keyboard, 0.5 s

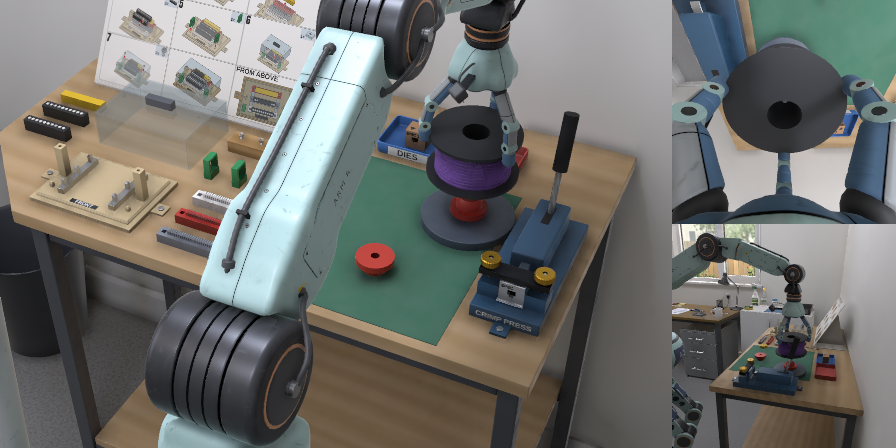R 198 859 1270, 0 100 1, -52 -1 85, 126, tips 0 -72 148, 64 36 147, -60 34 147. Base. Camera 1024, 0 63 78, 100 0 0

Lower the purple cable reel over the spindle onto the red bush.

> a1 f52 x15
